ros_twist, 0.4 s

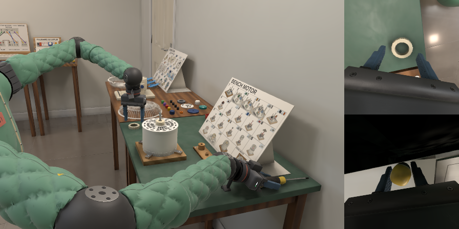R 1019 -266 17, 91 4 -41, -4 100 0, 41. L 616 299 46, 0 -1 -100, -91 41 0, 72. Camera 512 -947 540, 21 91 -35, 98 -22 3

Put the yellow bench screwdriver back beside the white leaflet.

right_twist: {linear: {x: 0.001, y: 0.003, z: 0.005}, angular: {x: 0.00, y: 0.00, z: 0.00}}
right_gripper: {position: 0.041}
left_twist: {linear: {x: 0.000, y: 0.000, z: 0.000}, angular: {x: 0.00, y: 0.00, z: 0.00}}
left_gripper: {position: 0.072}
